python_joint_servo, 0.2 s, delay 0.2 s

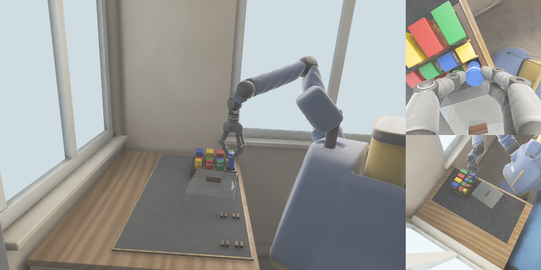R joints 147 36 -122 128 -67 39 -8, 553 -165 150, -1 0 -100, -100 -8 1, 25, tips 0 -25 176, 15 23 178, -15 23 178. Torso joints 390. Base. Camera -148 1041 672, 57 -77 -30, -79 -61 4
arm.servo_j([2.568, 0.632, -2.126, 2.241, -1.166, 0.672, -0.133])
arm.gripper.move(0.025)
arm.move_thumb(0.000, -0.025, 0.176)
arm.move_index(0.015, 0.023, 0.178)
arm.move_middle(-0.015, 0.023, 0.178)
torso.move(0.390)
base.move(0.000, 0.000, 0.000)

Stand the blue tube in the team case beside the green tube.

arm.servo_j([2.565, 0.630, -2.125, 2.247, -1.165, 0.661, -0.127])
arm.gripper.move(0.010)
arm.move_thumb(0.000, -0.010, 0.171)
arm.move_index(0.015, 0.012, 0.175)
arm.move_middle(-0.015, 0.011, 0.174)
